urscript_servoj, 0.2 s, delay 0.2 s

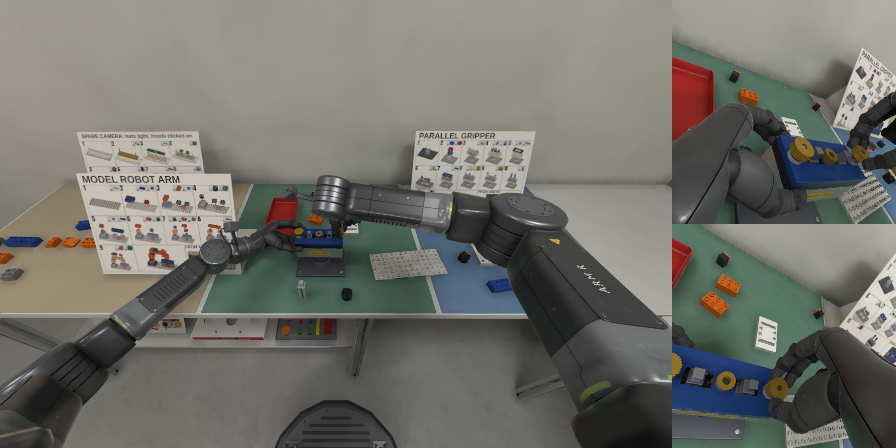R joints 80 14 -89 89 44 -92 95, 526 -10 993, -1 1 -100, 94 -33 -1, 17, tips 13 29 124, 24 61 126, 6 60 124, -10 40 61, -21 40 55. L joints 31 41 -45 86 110 -25 13, 527 105 954, -1 -94 -34, -100 1 0, 53, tips 15 -13 124, 24 -81 125, 6 -81 125, -10 -42 56, -22 -42 51. Torso joints 376. Base. Head 0 45. Camera 75 1 1471, 71 0 -71, 0 -100 0
servoj([1.3941, 0.2361, -1.5519, 1.5603, 0.7597, -1.5994, 1.6596]) # right
rq_move(211) # right
set_thumb([0.013, 0.029, 0.124]) # right
set_index([0.024, 0.061, 0.126]) # right
set_middle([0.006, 0.060, 0.124]) # right
set_ring([-0.010, 0.040, 0.061]) # right
set_little([-0.021, 0.040, 0.055]) # right
servoj([0.5336, 0.7129, -0.7769, 1.5092, 1.9150, -0.4320, 0.2299]) # left
rq_move(115) # left
set_thumb([0.015, -0.013, 0.124]) # left
set_index([0.024, -0.081, 0.125]) # left
set_middle([0.006, -0.081, 0.125]) # left
set_ring([-0.010, -0.042, 0.056]) # left
set_little([-0.022, -0.042, 0.051]) # left
set_torso([0.376])
set_base([0.000, 0.000, 0.0000])
set_head([0.0009, 0.7844])

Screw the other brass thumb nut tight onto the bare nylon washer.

servoj([1.3709, 0.0673, -1.5077, 1.3368, 0.7866, -1.8789, 2.0057]) # right
rq_move(250) # right
set_thumb([0.018, 0.043, 0.120]) # right
set_index([0.022, 0.051, 0.123]) # right
set_middle([0.006, 0.055, 0.122]) # right
set_ring([-0.010, 0.041, 0.057]) # right
set_little([-0.021, 0.041, 0.052]) # right
servoj([0.5339, 0.7131, -0.7775, 1.5098, 1.9141, -0.4301, 0.2311]) # left
rq_move(154) # left
set_thumb([0.016, -0.028, 0.122]) # left
set_index([0.023, -0.074, 0.124]) # left
set_middle([0.006, -0.074, 0.124]) # left
set_ring([-0.010, -0.042, 0.057]) # left
set_little([-0.021, -0.041, 0.052]) # left
set_base([0.000, 0.000, 0.0003])
set_head([-0.0004, 0.7844])
